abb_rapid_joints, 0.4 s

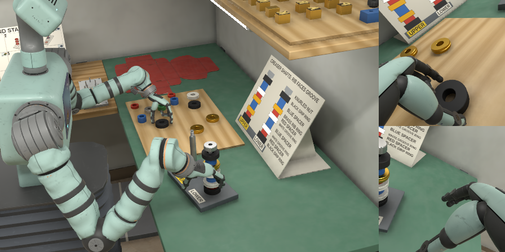R joints 21 13 11 129 77 -131 68, 440 -220 967, 0 34 -94, 100 0 0, 81, tips 13 -10 103, 18 89 104, 3 90 105. L joints -1 37 23 94 101 -93 4, 382 429 827, -10 -36 -93, -97 26 0, 41, tips 13 -3 105, 13 -76 106, 5 -37 62. Torso joints 271. Base. Camera 293 -1304 1765, 10 87 -49, 99 -15 -6
T_ROB_R: MoveAbsJ [20.7,13.1,11.0,128.8,77.5,-131.0,68.4], vmax, fine, tool0;
T_ROB_R: g_MoveTo 80.6;
T_ROB_R: Set_thumb [12.6,-10.3,103.3];
T_ROB_R: Set_index [17.8,89.0,104.3];
T_ROB_R: Set_middle [3.4,89.6,105.3];
T_ROB_L: MoveAbsJ [-0.9,37.4,23.3,94.1,101.1,-93.1,3.6], vmax, fine, tool0;
T_ROB_L: g_MoveTo 41.0;
T_ROB_L: Set_thumb [12.7,-2.9,104.8];
T_ROB_L: Set_index [12.5,-76.2,105.8];
T_ROB_L: Set_middle [5.3,-36.9,62.2];
Set_torso [271.3];
Set_base [0.0,0.0,0.0];

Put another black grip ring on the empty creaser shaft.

T_ROB_L: MoveAbsJ [-0.9,37.2,23.2,93.9,100.8,-92.8,3.2], vmax, fine, tool0;
T_ROB_L: g_MoveTo 33.6;
T_ROB_L: Set_thumb [12.6,-8.8,104.8];
T_ROB_L: Set_index [12.6,-71.8,105.8];
T_ROB_L: Set_middle [5.4,-36.7,61.5];
